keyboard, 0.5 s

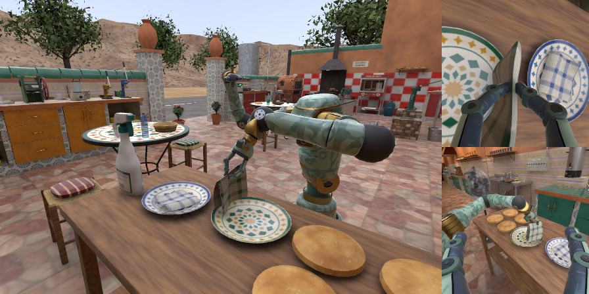R 64 -5 988, 16 7 -98, -99 -2 -16, 83, tips 0 -50 96, 0 49 97. L 21 238 560, -53 81 -26, -77 -34 53, 0, tips 0 4 97, 0 -7 98. Camera 1167, 0 28 96, 100 0 0

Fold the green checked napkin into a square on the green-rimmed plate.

L> d35 f27 s24 i5 j7 x1
